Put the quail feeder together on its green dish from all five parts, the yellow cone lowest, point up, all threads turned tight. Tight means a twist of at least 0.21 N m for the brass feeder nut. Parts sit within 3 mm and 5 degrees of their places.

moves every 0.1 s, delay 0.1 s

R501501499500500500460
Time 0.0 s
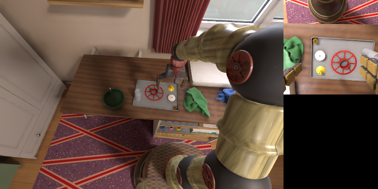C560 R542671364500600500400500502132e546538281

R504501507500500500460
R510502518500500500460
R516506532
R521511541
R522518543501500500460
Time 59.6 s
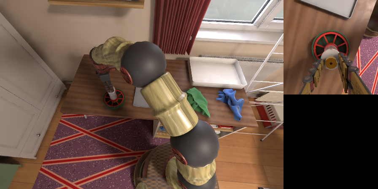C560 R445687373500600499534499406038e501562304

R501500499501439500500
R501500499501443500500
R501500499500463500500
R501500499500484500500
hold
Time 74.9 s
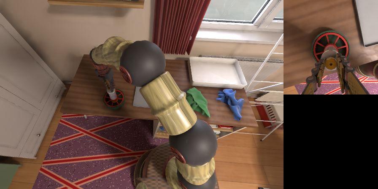C560 R445688373500600500593500464028e501562304

R501500499500560500500
R500500499500561500500
R500500499500561500500
R500500499500561501500
R500500499501562501500
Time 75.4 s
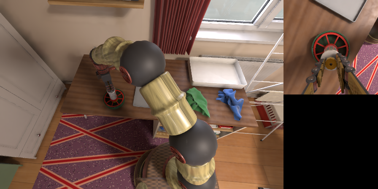C560 R445688373501600499519499402028e501562304

R500500499501562501500
R500500500501561500500
R500500500500561500500
R500500500501562501500
R500500500501562501500
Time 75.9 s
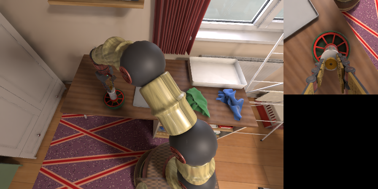C560 R445688373501600499432500427028e501562304

R500500500501561501500
R500500500500561500500
R500500500501562500500
R500500501501562500500
R501500501501561500500
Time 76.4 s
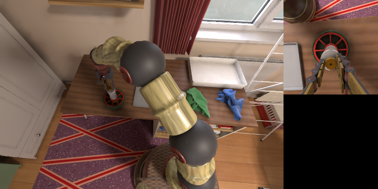C560 R445688373500600499403501523028e501562304

R501500501501561501500
R501500501501561500500
R501500500501562500500
R501500500501562500500
R501500500501562500500
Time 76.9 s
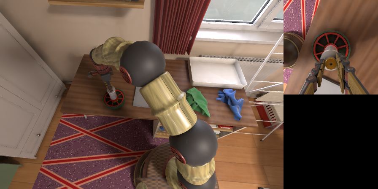C560 R445688373500600499481501598028e501562304

R501500500501561500500
R502500500501557500510
R502500500501537500500
R502500500501516500500
hold
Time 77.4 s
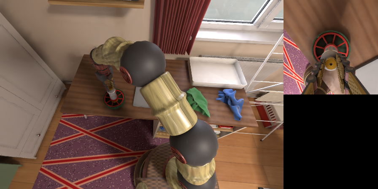C560 R445688373500600499560501580028e501562304

hold
R501500499
hold
hold
R501500498500496500500
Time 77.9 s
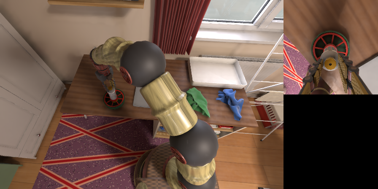C560 R445688373500600500563500578038e501562304

R502500499500477500500
R501500499500457500500
R501500499500445500500
R501500499500442500500
R501500499500441500500
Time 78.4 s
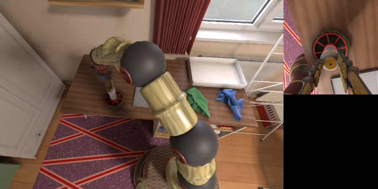C560 R445688373500600500519500598038e501562304

R501500499500441500500
R501501499500442500500
R501501499500442500500
R501500499500442500500
R501499499500441500500
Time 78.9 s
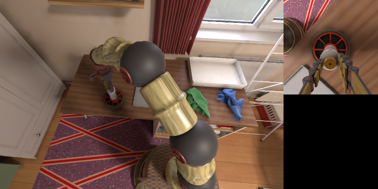C560 R445688373500600500427500568038e501562304

R501500499500441500500
R501500499500442500500
R502500499500442500500
R501500499500442500500
R501500499500441500500
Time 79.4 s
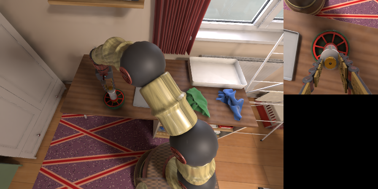C560 R445688373500600500403500474038e501562304

R501501499500441500500
R501500499500442500500
R501500499500442500500
R501500499500442500500
R501500499500441500500
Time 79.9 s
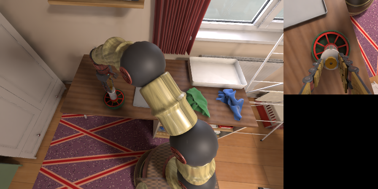C560 R445688373500600500480500402038e501563304

R501500498500441500500
R501500498500442501500
R501500499500442501500
R501500500501442500500
R501500499501441500500
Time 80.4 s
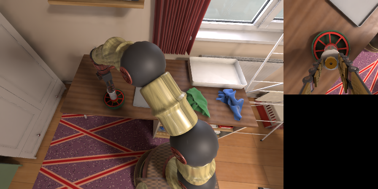C560 R445688373500600499565500424038e501562304

R501500498500441500500
R502500499500442500500
R501501499500446500500
R501501499500464500500
hold
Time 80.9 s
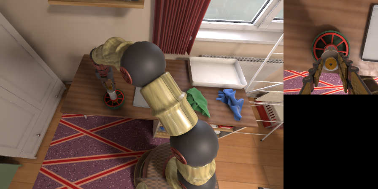C560 R445688373500600500599500513038e501562304

R501500499500497500500
R501499499500500500478
hold
R501500499
hold
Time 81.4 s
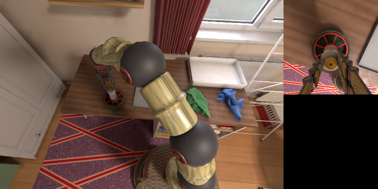C560 R445688373500600500596500527038e501563304

hold
hold
hold
hold
hold
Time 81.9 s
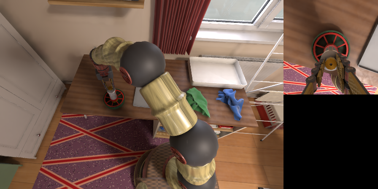C560 R445688373500600500596500527028e501563304

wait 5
R502499499
hold
hold
R502499499500523500500
R502499499500546500500
R502499499501559500500
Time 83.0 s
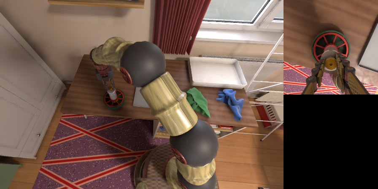C560 R445688373500600500598500518027e501562304

R502499498501559500500
R501499498500559500500
R501499499500559501500
R501499499500560501500
R501499499500560501500
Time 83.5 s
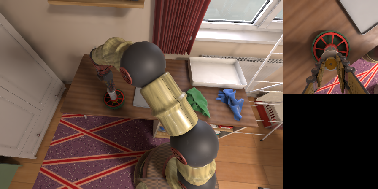C560 R445688373500600500567500426027e501562304

R501499499500560501500
R501499499500559500500
R500499499500559500500
R500499499500559500500
R500499500501560501500
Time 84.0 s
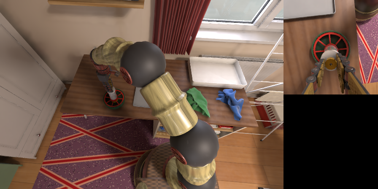C560 R445688373501600500471500404027e501563304

R500499500501560501500
R501499500501560500500
R501499500500559500500
R501499500501559500500
R501499500501559500500
